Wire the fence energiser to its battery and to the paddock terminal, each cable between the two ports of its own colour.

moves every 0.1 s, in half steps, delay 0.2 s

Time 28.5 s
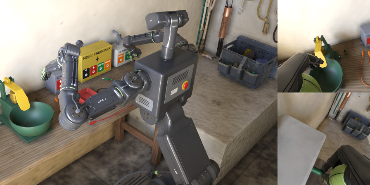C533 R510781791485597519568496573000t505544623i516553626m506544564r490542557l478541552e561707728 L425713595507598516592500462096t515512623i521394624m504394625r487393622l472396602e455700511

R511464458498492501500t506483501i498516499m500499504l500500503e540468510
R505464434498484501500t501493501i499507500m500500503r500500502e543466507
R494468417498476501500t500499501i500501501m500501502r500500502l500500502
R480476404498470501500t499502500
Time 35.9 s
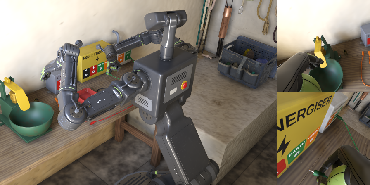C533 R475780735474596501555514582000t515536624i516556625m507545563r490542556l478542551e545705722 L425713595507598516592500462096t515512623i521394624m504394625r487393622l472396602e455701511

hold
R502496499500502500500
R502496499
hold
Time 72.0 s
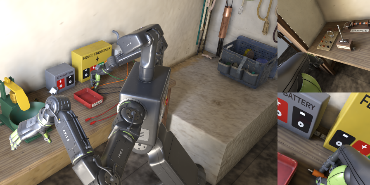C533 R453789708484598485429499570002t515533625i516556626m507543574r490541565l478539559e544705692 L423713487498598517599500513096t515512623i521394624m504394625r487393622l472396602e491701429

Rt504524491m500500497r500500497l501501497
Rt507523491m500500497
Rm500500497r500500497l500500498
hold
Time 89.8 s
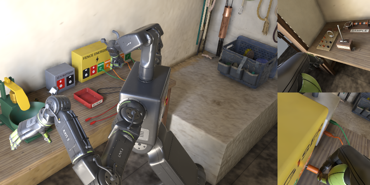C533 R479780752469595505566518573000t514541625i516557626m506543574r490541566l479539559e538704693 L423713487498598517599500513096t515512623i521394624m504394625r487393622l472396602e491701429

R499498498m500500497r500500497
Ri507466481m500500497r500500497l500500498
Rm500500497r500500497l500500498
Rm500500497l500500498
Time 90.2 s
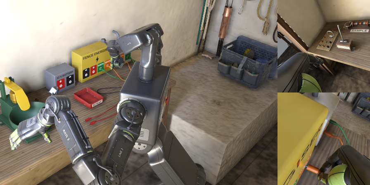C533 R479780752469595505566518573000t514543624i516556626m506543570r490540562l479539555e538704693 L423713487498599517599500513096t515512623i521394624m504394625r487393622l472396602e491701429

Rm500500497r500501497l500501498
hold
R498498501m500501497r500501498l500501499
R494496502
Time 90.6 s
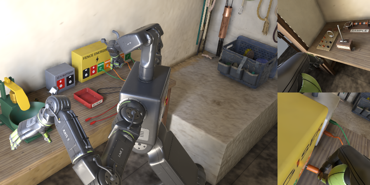C533 R479780752469595505566518573000t514543624i516556626m506543566r490540559l479540553e538704693 L423713487498599517599500513096t515512623i521394624m504394625r487393622l472396602e491701429

R489496505
R486496508m500501499r499501499l500501499
R482496509
R478496512
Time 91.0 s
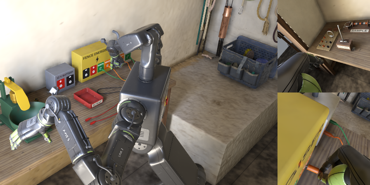C533 R479780753470595505566518573000t514543624i516555626m506545563r490541557l478541552e537704693 L423713487498598517599500513096t515512623i521394624m504394625r487393622l472396602e491701429

R475496515
R474496518
R474494518
R472492520503498503500
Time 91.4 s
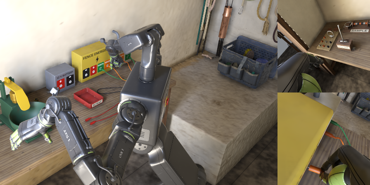C533 R478781754470595504567518572000t510545623i516555626m506545563r490542556l478542551e534704693 L424713487498598517599500513096t515512623i521394624m504394625r487393622l472396602e491701429

R471492522
R469492523
R469492523
hold
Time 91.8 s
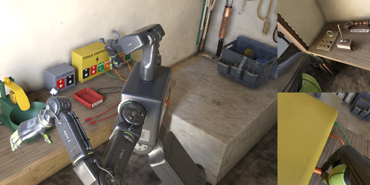C533 R478781754472596504568517571000t508546623i516555626m506545563r490542556l478542551e532705693 L424713486498598518599500513096t515512623i521394624m504394625r487393622l472396602e491701429

R469492523
hold
hold
hold
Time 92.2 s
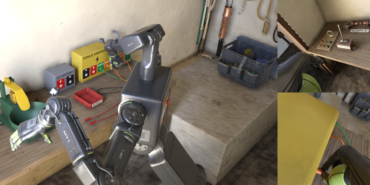C533 R478781754472596504568517571000t508546622i516555626m506545563r490542556l478542551e531705693 L424713486498598517599500513096t515512623i521394624m504394625r487393622l472396602e491701429

R467490522
hold
R465488522
R464488520
R464490520
hold
R465492522
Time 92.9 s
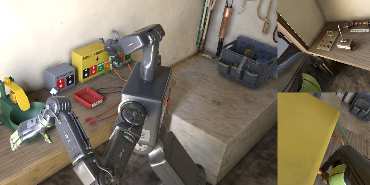C533 R477781754473596504569516571000t507546622i516556626m506545563r490542556l478542551e531705693 L424713486498598517599500513096t515512623i521394624m504394625r487393622l472396602e491701429

R467490524
hold
hold
R465488522
hold
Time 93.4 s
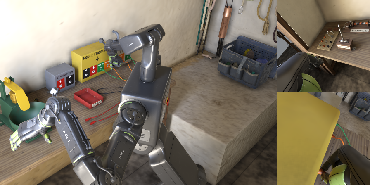C533 R477781754473596504569517571000t507546622i516556626m506545563r490542556l478542551e530705693 L424713486498598517599500513096t515512623i521394624m504394625r487393622l472396602e491701429

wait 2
R464490520
hold
R464488520
hold
R462488519
hold
R464490518
R464490520
Rt511529485r500501499
R465488522
hold
R464488520
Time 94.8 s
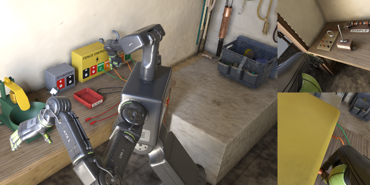C533 R477781754473596504569517571000t507546622i516556626m506545563r490543556l478542551e531705693 L424713486498598517599500513096t515512623i521394624m504394625r487393622l472396602e491701429

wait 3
R482492509504496505500t511525487i506469483m500499501r500500501
R496496501501500502500t509510495i503483492m500499505r500499504l501498502
R498498501t508491501i500501498m500499508r500498508l500499505
Rt507485502i499508500m500499509r500499506l500498505
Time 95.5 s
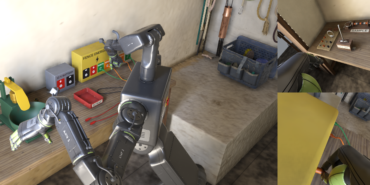C533 R478781754472596505569516571000t508546622i516555626m506545563r490543556l478542551e531705693 L423713487498598517599500513096t515512623i521394624m504394625r487393622l472396602e491701429

Rt506484503i499510501r500500503
Rt504488502i499508501r500500502l500500502
Rt501496500i500503500m500500502r500500502l501500502
Rt499501500i500499500m500500501
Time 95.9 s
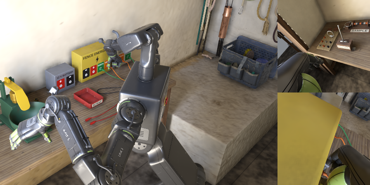C533 R477781754472596504569517571008t516531625i515563625m506544573r490541563l478539556e532704693 L423713487498599517599500513096t515512623i521394624m504394625r487393622l472396602e492701429

R505498496500498500500i500499500r500499501l501500502
R509498493502496501500t499502500r500499501
R510498491504496505500
R508498492
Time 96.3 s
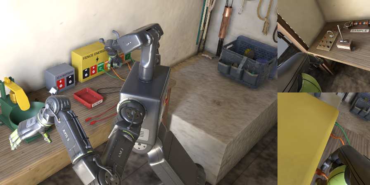C533 R478781754472596504568517571009t515530625i515564626m507544574r490541565l479539559e533704693 L423713487498598517599500513096t515512623i521394624m504394625r487393622l472396602e492701429

R504498493501498502500
hold
hold
R500498500
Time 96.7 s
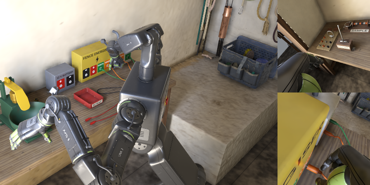C533 R479781752469595505566517573008t515530625i515564626m507544574r490540566l479539559e538704693 L423713487498598517599500513096t515512623i521394624m504394625r487393622l472396602e491701429

Rt500505500i500495500
hold
Rt500505500i501494500
Rt500505500i501494500
Rt500505500i501494500
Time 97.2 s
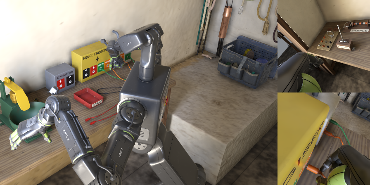C533 R479781752470595505566517573002t515534625i516559626m507544574r490540566l479539559e538704693 L423713487498599517599500513096t515512623i521394624m504394625r487393622l472396602e491701429

Rt500505500i501494500
Rt500506500
Rt500507499i500499499
Ri500496499
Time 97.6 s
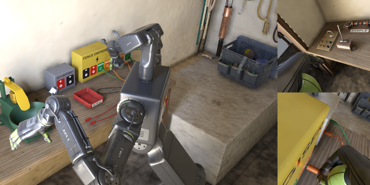C533 R479781752470595505566517573000t515538625i517555626m506544574r490540566l479539559e538704693 L423713487498599517599500513096t515512623i521394624m504394625r487393622l472396602e491701429

Rt501516494i502482494m500500498r500500499l500500499
Rt503526488i505470487m500500497r500500497l500500497
Rt505535481i508462479m500500497
Rm500500497r500500497l501501497
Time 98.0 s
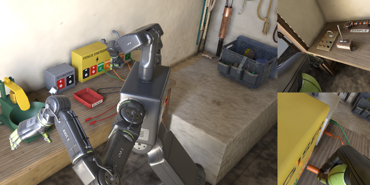C533 R479781752470595505566517573000t514541625i516554626m506544573r490540565l479539559e538704693 L423713487498599517599500513096t515512623i521394624m504394625r487393622l472396602e491701429

R496498501m500500497r500500497l501501498
R492498502m500500497l501501498
R488496503m500500497r500500497l500500498
R483496507m500500497l500500498
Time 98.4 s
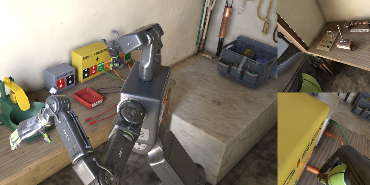C533 R479781753470595505566517573000t514541625i516553626m507544569r490540561l479540555e538704693 L423713487498598517599500513096t515512623i521394624m504394625r487393622l472396602e491701429

R480496510m500500497r500501497l500500498
R476496511m500500497l500501498
R473496514r500501498
R471496516t506534482m500501498r500501499l500501499
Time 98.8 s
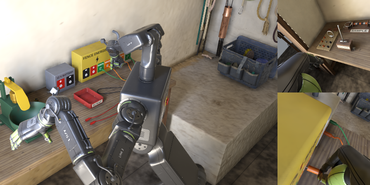C533 R479781753471595505567517572000t514541625i516553626m507544565r490541558l479541552e536704693 L424713487498598517599500513096t515512623i521394624m504394625r487393622l472396602e491701429

R469496517
R469496517
R467494517t511532483r499501499
R466494520
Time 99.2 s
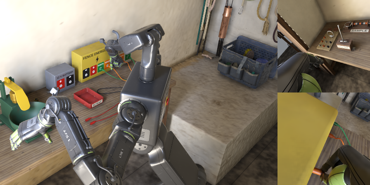C533 R478781754472596504568517572000t508543623i516553626m507545563r490542557l478542551e533705693 L424713487498598517599500513096t515512623i521394624m504394625r487393622l472396602e491701429

hold
hold
R464494518
hold
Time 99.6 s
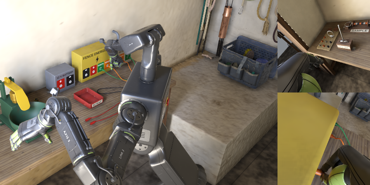C533 R478781754472596504568516571000t507543623i516553626m507545563r490542556l478542551e531705693 L424713486498598518599500513096t515512623i521394624m504394625r487393622l472396602e491701429

R462492519
R460492519
hold
hold
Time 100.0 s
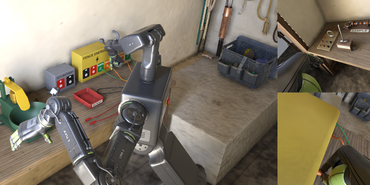C533 R478781755473596504568516571000t507543623i516553626m507545563r490542556l478542551e531705693 L424713486498598517599500513096t515512623i521394624m504394625r487393622l472396602e491701429

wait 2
R459490517
hold
R457490516
R457492516
hold
R459492517
R460492519
hold
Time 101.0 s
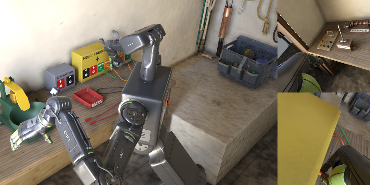C533 R478782754473596504569516571000t507543623i516554626m507545563r490542556l478542551e530705693 L424713486498598517599500513096t515512623i521394624m504394625r487393622l472396602e491701429

R460490519
R457490518
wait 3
R457492516
hold
R456490514
R454490513
R454492513
R453492511
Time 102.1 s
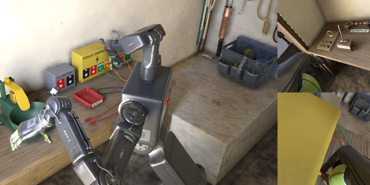C533 R478781754473596505569516571000t507544623i516554626m507545563r490542556l478542551e530705693 L424713486498598517599500513096t515512623i521394624m504394625r487393622l472396602e491701429

hold
hold
R453490511
R451490509
R450490507
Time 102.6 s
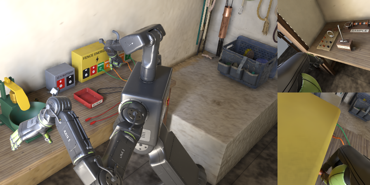C533 R478782754473596505569516571000t507544622i516555626m507545563r490542556l478542551e530705693 L424713487498598517599500513096t515512623i521394624m504394625r487393622l472396602e491701429

R450490507
R451490509
hold
R449490512
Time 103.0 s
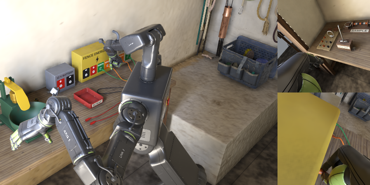C533 R477781754473596505569516570000t507546622i516556627m507545563r490542556l478542551e530705693 L424713487498598517599500513096t515512623i521394624m504394625r487393622l472396602e491701429

hold
R449492512
hold
hold
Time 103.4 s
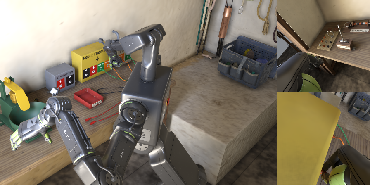C533 R477781754473596505569516570000t507546622i516557627m507545563r490542556l478542551e530705693 L424713487498598517599500513096t515512623i521394624m504394625r487393622l472396602e491701429

R449490512503494510500
R449490510503496510500
R447490510503496510500
R447490510503496510500
R447490510502498508500
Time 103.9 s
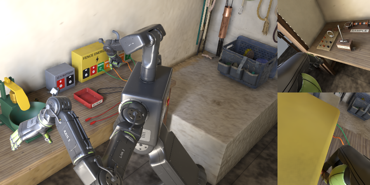C533 R477781754473596506571516569000t507547621i516557627m507545563r490542556l478542551e529705693 L424713487498598517599500513096t515512623i521394624m504394625r487393622l472396602e491701429

R447490510504498507500t512527486r500501500
R447488510505496509500
R449488510503496510500
R449488510503496510500
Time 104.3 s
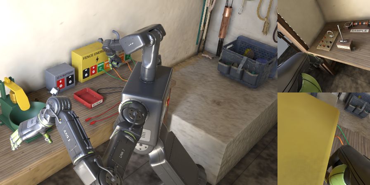C533 R477781754474596507574515566000t506549621i515559627m507545563r490542556l478542551e528705693 L424713487498598517599500513096t515512623i521394624m504394625r487393622l472396602e491701429

R449488510502496508500
R449488510
R449488510
hold
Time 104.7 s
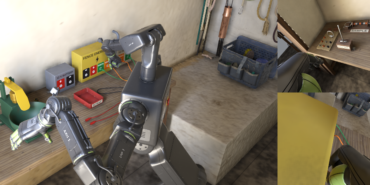C533 R476781753474596508576515563000t506550620i515560628m507545563r490543556l478542551e527706693 L424713487498598517599500513096t515512623i521394624m504394625r487393622l472396602e491701429

hold
R449488512
R447488512
R445488513
R495502504500500500500 B500500500
hold
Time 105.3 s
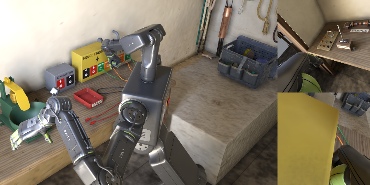C533 R476781754474596508577515562000t506551620i515561628m507545563r490543556l478542551e526706693 L424713487498598517599500513096t515512623i521394624m504394625r487393622l472396602e491701429

hold
hold
hold
R484496502501496502500
